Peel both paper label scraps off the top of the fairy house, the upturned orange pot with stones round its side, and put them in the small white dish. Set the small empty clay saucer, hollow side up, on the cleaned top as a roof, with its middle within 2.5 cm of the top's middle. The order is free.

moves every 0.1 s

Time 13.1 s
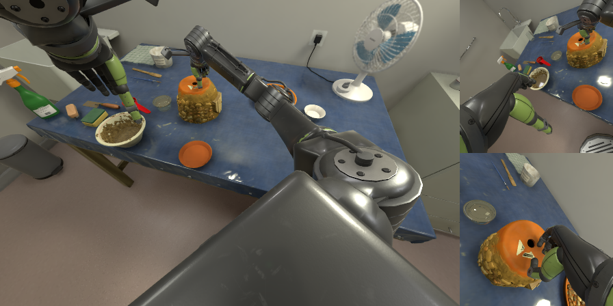C556 R466600408499600499474501597016t517525606i517569608m506544574r490540566l478539560e532575342 L446552318500600500561500420096t515512623i521394624m504394625r487393622l472396602e402512249

R500500493502483500500
R499500493502483500500
R499499494501487501500
R500498495501492501500
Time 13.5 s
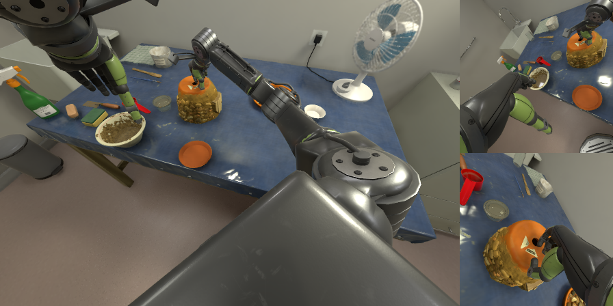C556 R465600406499600502454498589016t517525606i517569608m506544574r490540566l478539560e537577342 L446552318500600500561500420096t515512623i521394624m504394625r487393622l472396602e401512249

hold
hold
hold
R497501500i500499499
R494503502t500503499i500495498m500500499r500500499l501500499
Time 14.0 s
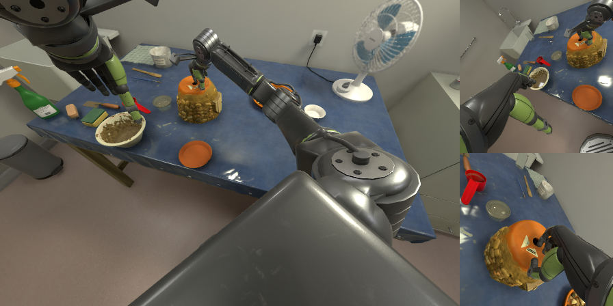C556 R465601406498600502452498588016t517525606i517568608m506544574r490540566l478539560e537577342 L446552318500600500561500420096t515512623i521394624m504394625r487393622l472396602e401512249

R495506502t500501500i500498500m499500500r499500500
R497507500t501505499i501495499m500500498r500500498l500500498
Rt500501500i500499500m500500501r500500501l500500501
R500503498t500500501i499502501r500500501l500500501
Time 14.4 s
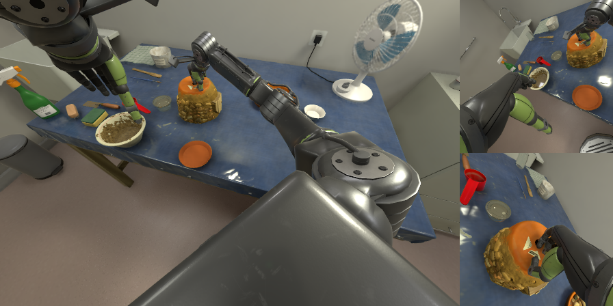C556 R464602407498600502452497588010t517529605i518564607m506543573r490540565l479539559e536578342 L446552318500600500561500420096t515512623i521394624m504394625r487393622l472396602e401512250

hold
hold
R499502501t501498502i500503502
R498503503t501497503
